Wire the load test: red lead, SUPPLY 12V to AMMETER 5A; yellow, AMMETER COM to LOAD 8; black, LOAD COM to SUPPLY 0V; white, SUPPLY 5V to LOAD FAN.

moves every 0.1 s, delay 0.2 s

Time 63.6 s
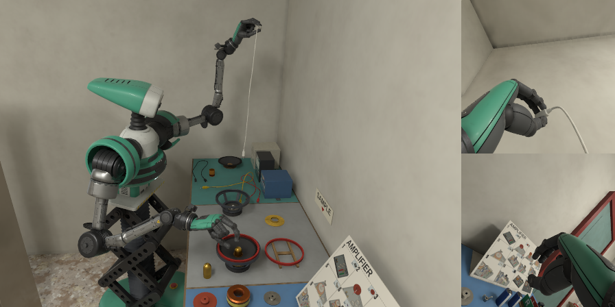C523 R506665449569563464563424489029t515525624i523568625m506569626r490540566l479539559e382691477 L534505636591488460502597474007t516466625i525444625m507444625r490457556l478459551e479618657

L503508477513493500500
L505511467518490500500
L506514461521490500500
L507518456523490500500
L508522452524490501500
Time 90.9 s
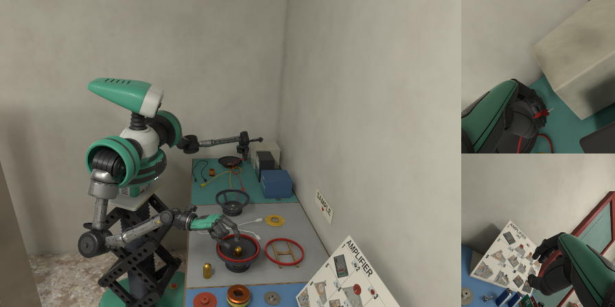C523 R506665449569563464563424489029t515525624i523568625m506569626r490540566l479539559e382692477 L531706717505599509509508401007t515465623i524442626m507442625r490457556l478458551e447666668

L504504500501499499500
L509508500501498499500
L511509500
L510508500
L508507500
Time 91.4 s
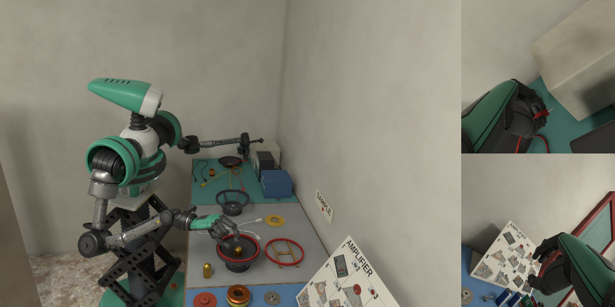C523 R506665449569563464563423489029t515525624i523568625m506569626r490540566l479539559e382691477 L533707717506599510510509401007t515465623i524442626m507442625r490457556l478458551e449666667

L506505501t503478491i497513494
L505502501
L505500500
L506499500
L505499501
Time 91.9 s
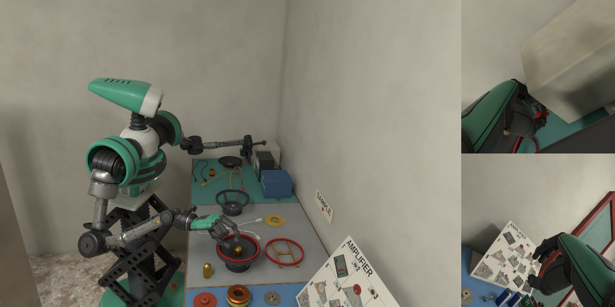C523 R506665449569563464563423489029t515525624i523568625m506569626r490540566l479539559e382691477 L537711717506599510511509401007t515465623i523442625m507442625r490457556l478458551e454666664

L503500500
L502500500
hold
hold
L501499500500500498500t505473488i498516493m498515492l500500501
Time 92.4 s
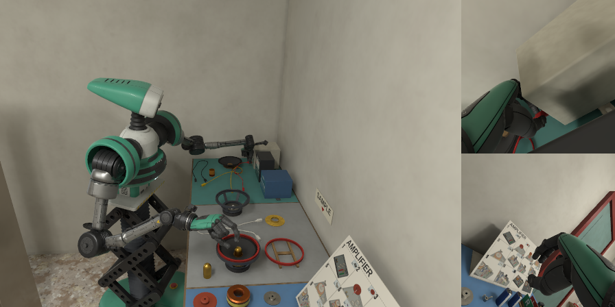C523 R506665449569563464563423489029t515525624i523568625m506569626r490540566l479539559e382691477 L539710717506599510511509401007t515465623i523443625m507442625r490457556l478458551e456665663

L503499500500500496500t508457474i496524487m498523486r500500501
L504499499t509451465i494528484m499527483
L506499499t510450464i494529484r500499500
L507499498501500499500m499527483
L507500498
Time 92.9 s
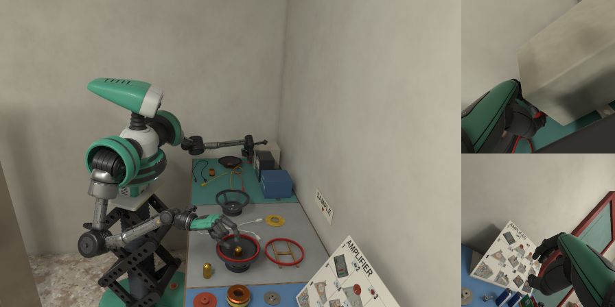C523 R506665449569563464563423489029t515525624i523568625m506569626r490540566l479539559e382692477 L540710717509599510511509401006t515464623i524443625m505443625r490458557l478458551e455666663

L508500498t509451465i494530483m499528482l501500499
L508500498
L507500498
hold
hold
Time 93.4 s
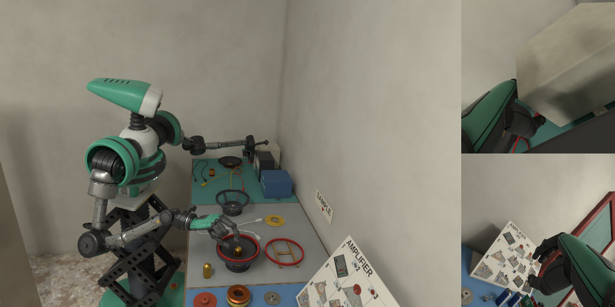C523 R505664449569563464563423489029t515525624i523568625m506569626r490540566l479539559e382691477 L541710717509599511512510401006t515463623i523442625m506442625r490457556l478458551e457665662

hold
hold
L503500499t509456472i495527486m499525485r500500499
L500500501t507462479i496524489m499522488r500499498l500499499
L499500501t506468484i496520491m499518490
L499500501t504475490i498516493m499515493r499499498l500499498
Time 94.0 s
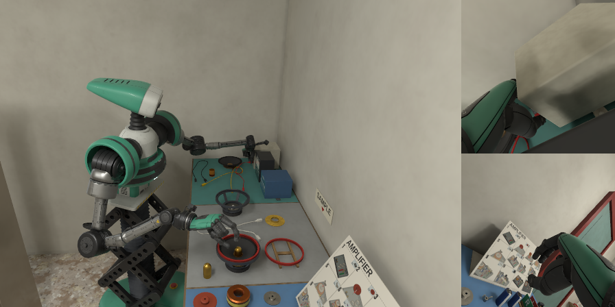C523 R505664449569563464563423489029t515525624i523568625m506569626r490540566l479539559e382691477 L541710717509599511512510401006t515463623i523442625m506442625r490457556l478458551e457666662

L497500501499500499500t503483494i501514495m498512495r499499498l499499498
L495500500500500498500t502490497i503509497m498508497
Lt501494498i501505498m499504498l500500501
L497500499t499495499i500504499m499503499r500500501l501501502
Lt498496499i499503499m500502499r500501503l502502503
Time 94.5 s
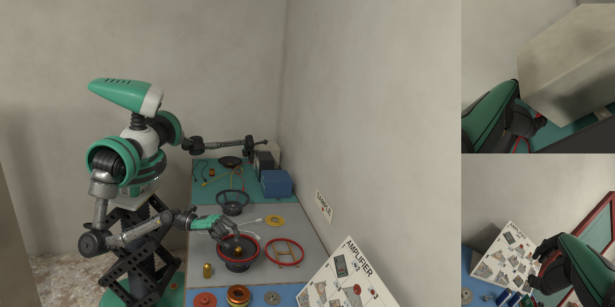C523 R506665449569563464563424489029t515525624i523568625m506569626r490540566l479539559e382691477 L541710717512599510511509401008t517466624i523443625m507443625r489456554l477457548e455666663

Lt497496499i499503499m500502499r500502504l502502503
Lt497497499i499503499r500502504l501502504
Li500502499m500502499r500501503
Lt499492498i499504499m500504499r500501503l500501503
L500499500t502474490i497513495m499512494
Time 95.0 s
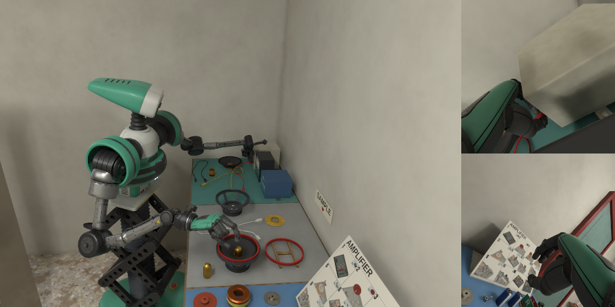C523 R506665449569563464563424489029t515525624i523568625m506569626r490540566l479539559e382691477 L540710717512599511511509401010t516467624i524442626m506442626r490458558l478459552e454667664

Lt505456475i495523489m498521487r501500500l501500500
L502499499t508448463i494529484m498527482r500499498l501499498
L504499498t509449463r500499497
L505499497t509449463i494529483m498528481l500499498
L506499497r500499498
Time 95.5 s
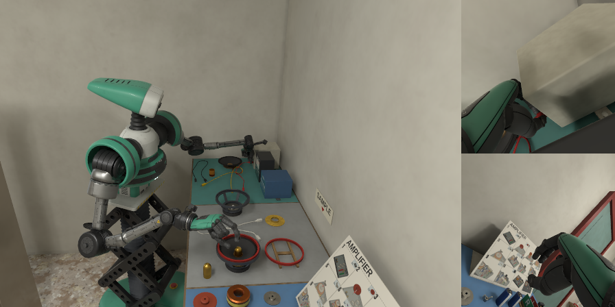C523 R506665449569563464563424489029t515525624i523568625m506569626r490540566l479539559e382692477 L540710717512599511511509401006t515464624i524443625m506443625r490458560l479460554e454666664

L508499497i494530483r500499498l500499499
L509499497
hold
hold
hold
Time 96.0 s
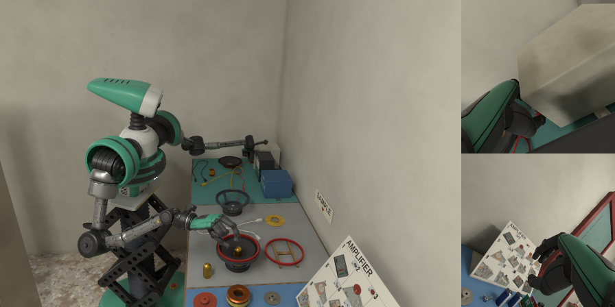C523 R505664449569562464563423489029t515525624i523568625m506569626r490540566l479539559e382691477 L541710717511599511512510401006t514464623i523443625m505443625r490457557l478458552e456666663

L509499495
L510499495
L511499494
hold
L510499495499502498500
hold
